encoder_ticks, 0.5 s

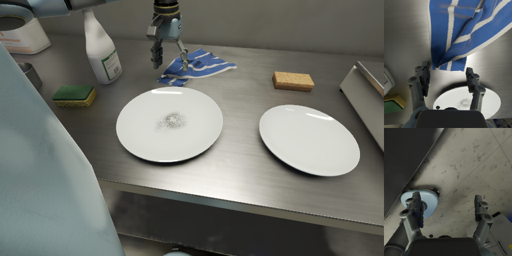R joints 22 20 71 19 -94 -7, 485 -406 839, 0 0 -100, 0 -100 0, 104. L joints 1 57 94 57 -93 39, 374 539 949, 0 0 -100, 58 -81 0, 78. Torso joints 561. Camera 117 65 1240, 39 55 -73, 82 -58 0
2303,2277,2852,2260,982,1973,104,2065,2699,3112,2702,991,2487,78,561

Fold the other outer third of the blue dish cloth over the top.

2303,2277,2852,2260,982,1973,104,2124,2687,3124,2695,923,2497,78,562
